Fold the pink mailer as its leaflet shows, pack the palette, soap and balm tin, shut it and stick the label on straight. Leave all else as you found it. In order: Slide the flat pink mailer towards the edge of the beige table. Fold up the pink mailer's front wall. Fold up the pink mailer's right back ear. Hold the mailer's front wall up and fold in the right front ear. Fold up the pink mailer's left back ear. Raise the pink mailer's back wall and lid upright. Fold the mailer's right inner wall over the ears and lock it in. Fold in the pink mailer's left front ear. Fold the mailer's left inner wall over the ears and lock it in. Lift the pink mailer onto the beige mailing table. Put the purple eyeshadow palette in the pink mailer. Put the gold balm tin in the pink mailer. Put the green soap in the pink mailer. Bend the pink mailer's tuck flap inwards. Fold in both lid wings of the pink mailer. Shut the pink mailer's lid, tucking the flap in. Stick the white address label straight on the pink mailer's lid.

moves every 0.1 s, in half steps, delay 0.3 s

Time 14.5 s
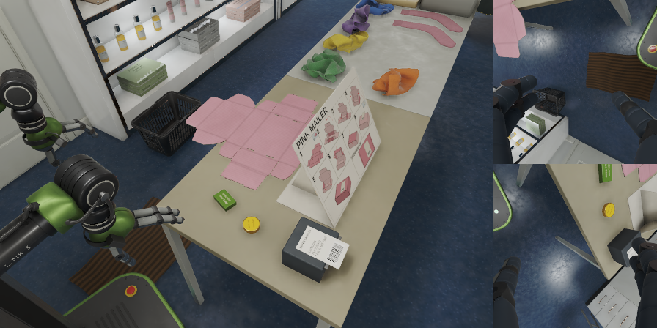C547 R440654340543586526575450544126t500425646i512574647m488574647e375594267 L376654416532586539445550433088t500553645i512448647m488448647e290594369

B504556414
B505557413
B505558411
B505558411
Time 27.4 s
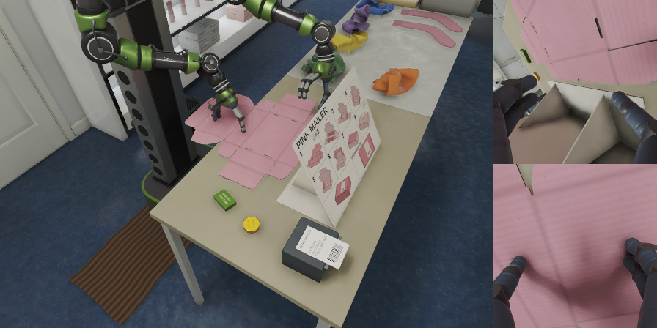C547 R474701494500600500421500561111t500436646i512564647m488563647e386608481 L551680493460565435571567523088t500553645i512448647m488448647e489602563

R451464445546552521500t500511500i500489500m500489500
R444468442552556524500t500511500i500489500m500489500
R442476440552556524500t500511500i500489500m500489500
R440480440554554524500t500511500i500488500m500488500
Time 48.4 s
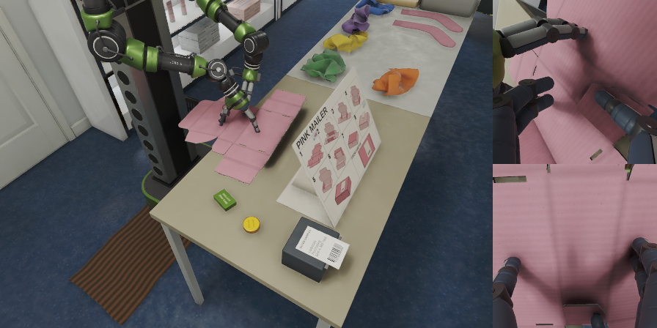C547 R484702490501600500409501540126t500425645i512574646m488574647e391608483 L490692511477572434497567574048t500532646i512467647m488467647e446607590

R496480501m500499500 L536480563
R496466501 L527488546
R498458500t500503501i500499500
R498466502t500498499i500502499m500501500
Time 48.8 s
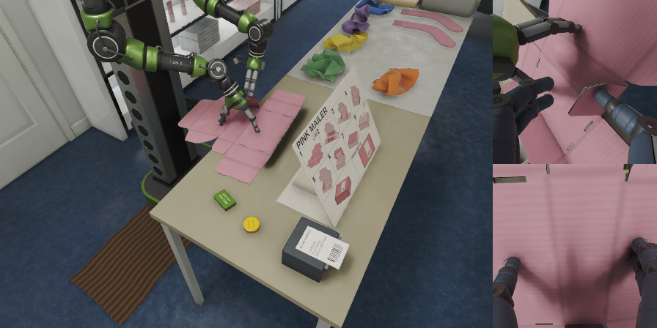C547 R484702491501600500409501540126t500425646i512573647m488574647e391608483 L494686520477571434497567574049t500533646i512467647m488467647e442606591

Rt500496498i500503499
hold
hold
R498500500
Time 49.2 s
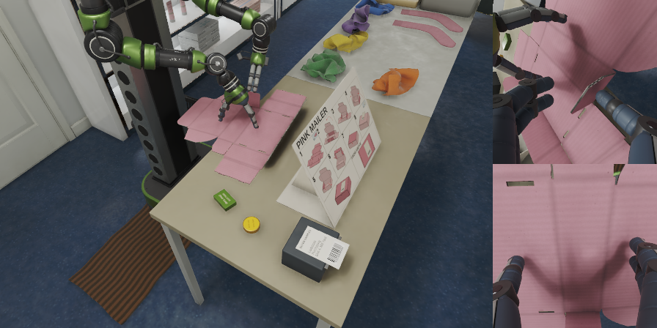C547 R483696491500600501408500540126t500428647i512572647m488574646e389608483 L497685524477571434497567574050t500534646i512467647m488467647e440606589

hold
L498500500
R498500498
L498502500
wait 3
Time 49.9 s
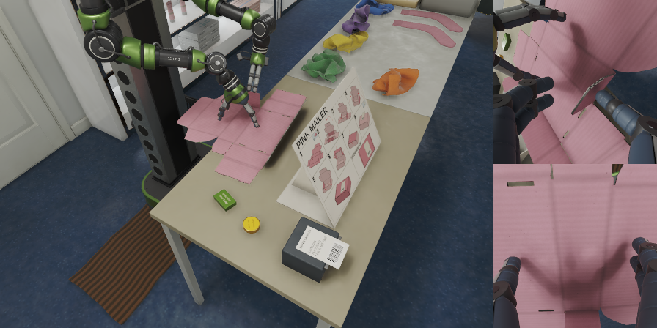C547 R483696491500600501408499540126t500425646i512574647m488574646e388608483 L497685524477572434497567574050t500534646i512467647m488467647e440606589

R526480484502502502500t500504500i500496500m500496500 L538500498495508493500
R556460467505504503500t500512500i500488500m500488500 L578500496490516485500
R587438450507504505500m500488500 L622500493484524476500
R600430442509504505500t500510499i500490499m500489499 L640502492484528472500
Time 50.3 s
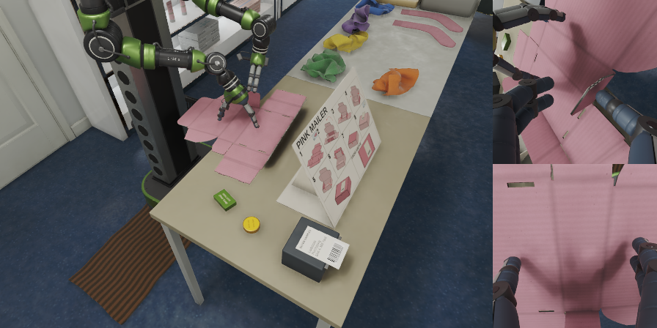C547 R483696490499600501408499540126t500425646i512574647m488574647e388608483 L497685524477572434497567574050t500534646i512467647m488467647e440606589

R608426437511504504500t500510499i500489499m500489499 L648502491485530470500
R607430433511506504500t500511500i500489500m500488500 L651502493485530470500
R608450429513506506500t500512500i500488500m500487500 L649500493487528470500
R610474426513506508500t500512500i500487500m500487500 L647500494487528468500
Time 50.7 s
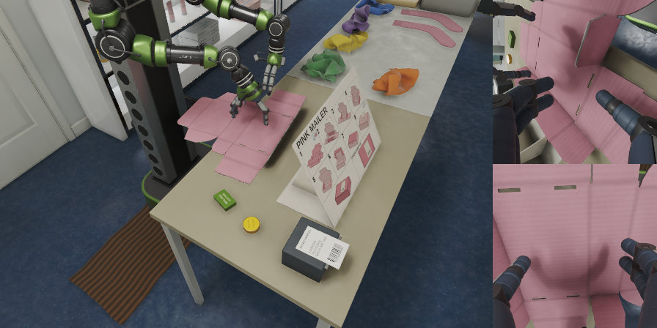C547 R499684481497600506410494543101t500440646i512558647m488558646e401609485 L520686523476568431519573566050t500534646i512467647m488467647e453609580

R602498430513506506500t500511500i500488500m500488500 L633500494489526469500
R588514440513504506500t500512500i500488500m500488500 L614498494490522475500
R553530461511504504500t500512500i500488500m500488500 L572498497493514483500
R522540482507502505500t500512500i500488500m500488500 L534496499
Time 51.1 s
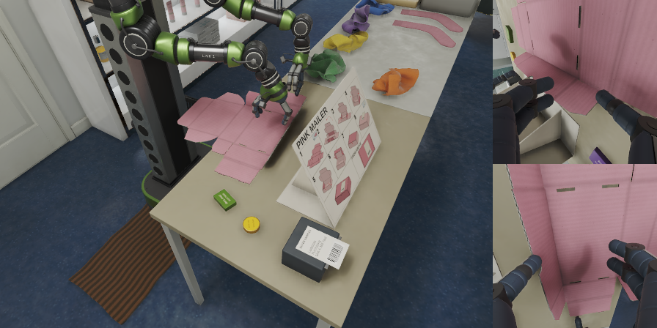C547 R516679471493599513411488545075t500453646i512545646m488544646e417607483 L542686522476567429539573556050t500534646i512467647m488467647e468608575

R499546496505500505500t500512500i500488500m500488500
R492546503503500508500t500502500i500499500m500499500
R490548504503500508500t500510498i500493499m500493499
R494548503503500508500t500504500i500497500m500497500 L498500498
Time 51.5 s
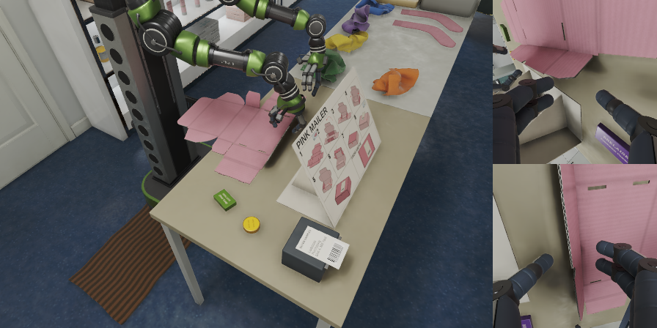C547 R525684464490598519413482545047t500467646i512532647m488530646e433602478 L555686521476566429550571549050t500534646i512467647m488467647e480606573

R494534501503500506500t500505500i500495500m500496500
R498516500t500505499i500496499m500496499
Rt500517494i500487496m500487496
Rt500504499i500497500m500497500
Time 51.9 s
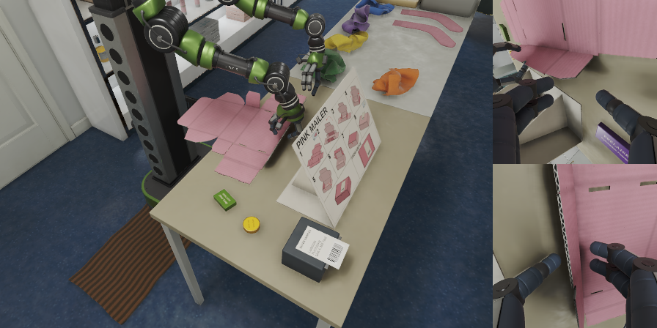C547 R524692465485596522414477545033t500475645i512526646m488524646e439600477 L555686521477566429551571549050t500534646i512467647m488467647e480606573

R496498501t500495502i500502502m500503502
hold
Ri500503501m500504501
Rt500504500i500495500m500495500
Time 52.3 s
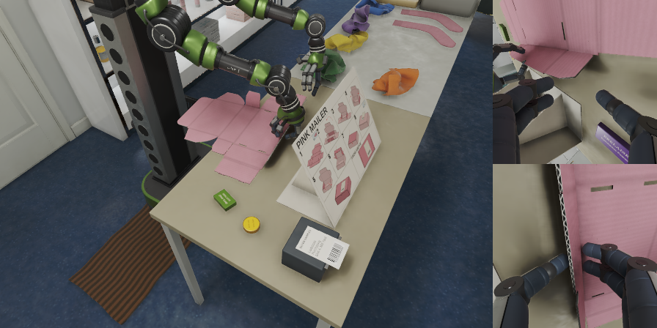C547 R524693465484596522414476545021t500482644i512520646m488519646e441599476 L555686521477566429551571549050t500534646i512467647m488467647e480606572

Rt500505500m500495500
R496498501500500502500t500505500i500494500m500495500
Rt500505500i500495500m500495500
Rt500505500i500495500m500495500
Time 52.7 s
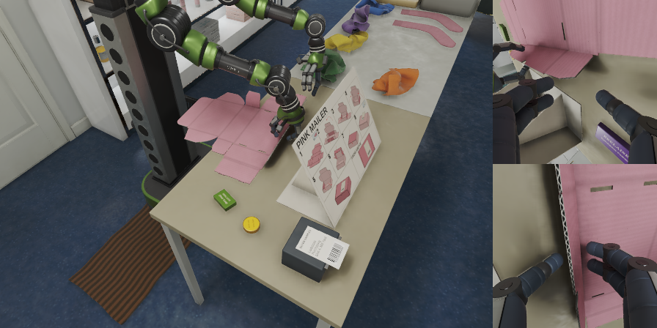C547 R524693465484596522414476545024t500479645i512520647m488520647e441599476 L555686521477566429551571549050t500534646i512467647m488467647e480606572

R496498503502500502500t500505500i500494500m500495500
Rt500505500i500494500m500495500
Rt500505500i500494500m500495500
R496500501500500502500t500505500i500494500m500495500 L495500495500502500500
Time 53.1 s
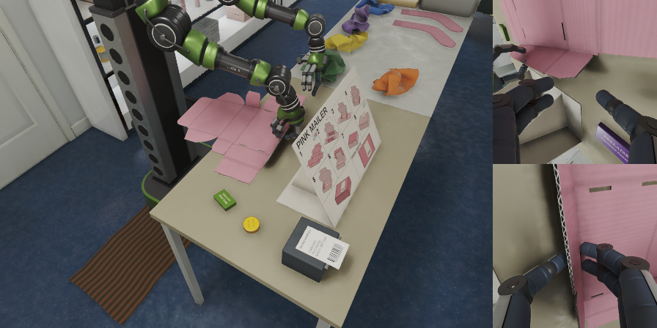C547 R524693465483596522414475545012t500485645i512514647m488514647e441598476 L555686521477566429551571549050t500534646i512467647m488467647e480606573

Rt500505500i500494500m500494500 L491504483500504500500
R492498499500502502500t500499500i500499500m500494500 L488506472500506500500
R481498493500508498500t500512494i500490495m500492496 L487508466500508500500
R470498488499512496500t500524486i500482490m500484491 L484508464500510500500
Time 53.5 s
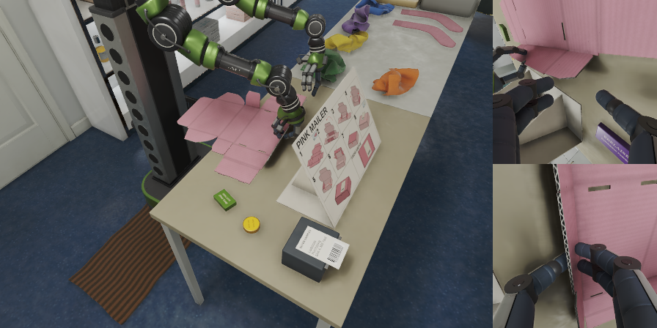C547 R524693465482596523414473544002t500490646i512508647m488509647e442598476 L554686520476566429551571549050t500534646i512467647m488467647e480606572

R465498485497514494500t500532479i500476485m500478486 L485508466500510500500
R465498485497514494500t500530480 L485508466500510500500
R465498485497514494500i500476486 L485508466500508500500
R472498488497512496500t500529481 L488506472500506500500
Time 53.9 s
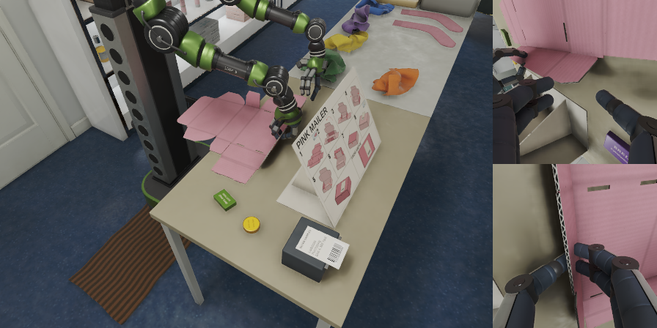C547 R521693464484596524416474548000t500491645i512506646m488506646e439600477 L552688515473566430553571547050t500534646i512467647m488467647e482605571

R483498493 L491504481
R491498497
hold
hold
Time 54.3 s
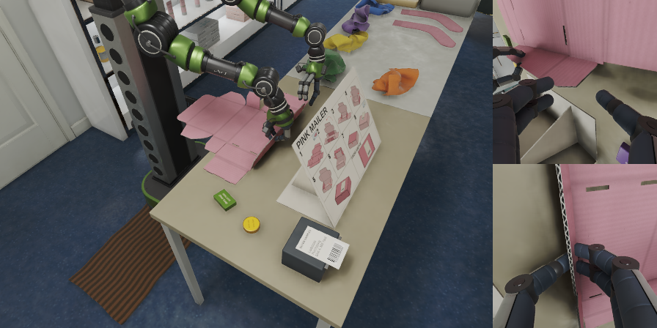C547 R516693462488597523420477555000t500492644i512506646m488506646e430603478 L550689510469566432555571544050t500534646i512467647m488467647e484605569

hold
hold
hold
L498496502
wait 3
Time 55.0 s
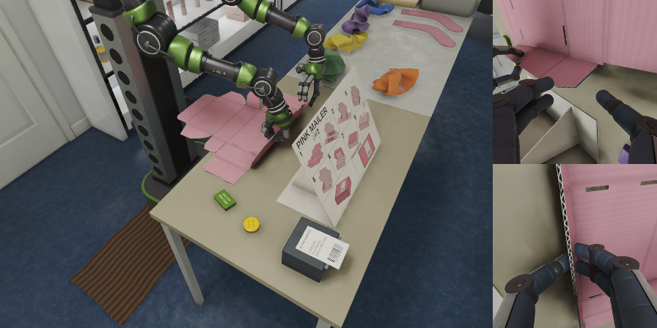C547 R516693462488597523420477556000t500492644i512506646m488506646e429603478 L550690509469566432555571544050t500534646i512467647m488467647e484605568

R494500503497500494500 L495498495500502498500
R490502504492500489500 L492498489500504498500
R487504506490502485500 L490498485500506500500
R485504506489502483500 L487498482500506500500
L475498471
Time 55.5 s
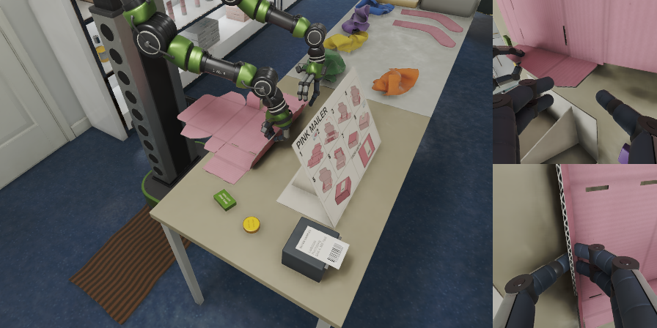C547 R516693462489597523420478556000t500492644i512506646m488506646e429604478 L550689509469566432555571544050t500534646i512467647m488467647e484605568

L459498460
R494504501498500498500 L446496468
L441492485
L434490506
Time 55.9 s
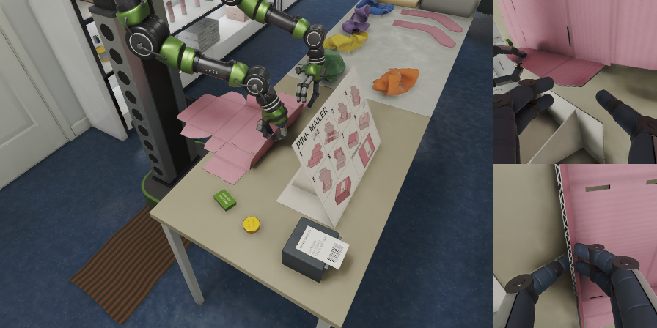C547 R514693462498599517419488557000t500492644i512506646m488506646e422606480 L547689505467566433557571542050t500534646i512467647m488467647e483605567

L429490515
L424490508
L424492494
L429494473t500499500
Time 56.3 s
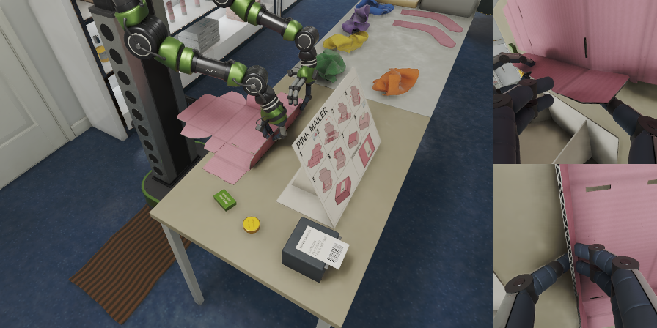C547 R514693462498599516419489557000t500492644i512506646m488506646e421606480 L539688502467567433557571542050t500534646i512467647m488467647e476607569

L439496457
L453498443
Rt500528482i500475486m500477487 L466500434t500498500
L483502430
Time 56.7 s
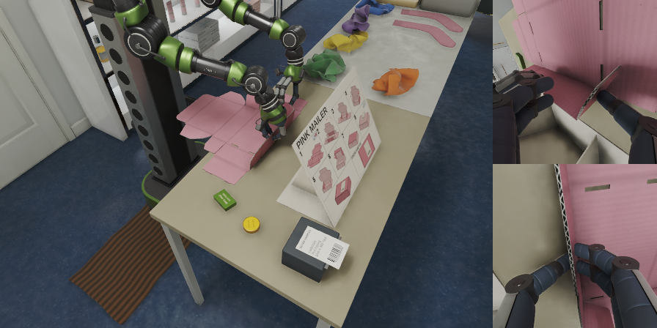C547 R514693463498599516419489557000t500492644i512506646m488506646e421606480 L527687502467567433557570542051t500535646i512467647m488467647e465608574

L499504431
L508502446
L509502466
hold
